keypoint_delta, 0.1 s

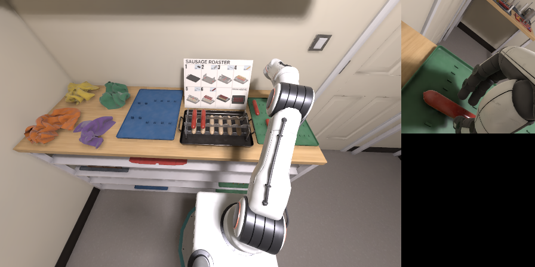R 529 628 708, 7 100 0, 100 -7 -5, 30, tips 21 41 176, 34 92 178, 9 93 178, -14 57 94, -30 55 84. Base. Head 3 53. Camera 1535, 0 80 60, 100 0 0

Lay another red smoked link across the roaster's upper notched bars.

R500520500505500500496500500t500499500i500501500m500499500r500500500l500501501 B500500500
